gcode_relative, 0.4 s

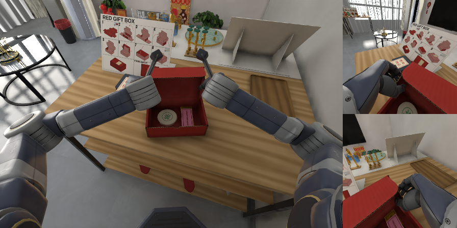R 561 -151 184, 55 35 -76, 54 -84 0, 13, tips 15 34 124, 21 63 125, 4 60 125, -13 59 122, -27 58 109. L 561 65 184, 54 -35 -77, -54 -84 0, 15, tips 15 -32 124, 21 -64 125, 4 -61 125, -13 -61 122, -28 -64 109. Base. Head -3 52. Camera 109 -4 594, 61 -3 -79, -5 -100 0

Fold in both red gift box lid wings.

T1 G91 G1 X4.7 Y-13.4 Z0.3 A0.3 B0.0 C8.5 S41.6
T1 M100 (thumb) 0.0 -11.0 0.0
T1 M100 (index) -0.2 17.4 -0.9
T1 M100 (middle) 0.0 10.6 1.0
T1 M100 (ring) 0.0 10.3 -1.2
T1 M100 (little) -0.1 12.7 0.2
T2 G91 G1 X3.8 Y13.1 Z-0.1 A-0.1 B-0.2 C-8.0 S42.5
T2 M100 (thumb) 0.1 9.5 0.0
T2 M100 (index) -0.3 -15.6 0.0
T2 M100 (middle) 0.0 -9.8 -0.8
T2 M100 (ring) 0.0 -9.5 0.2
T2 M100 (little) -0.1 -9.8 0.1
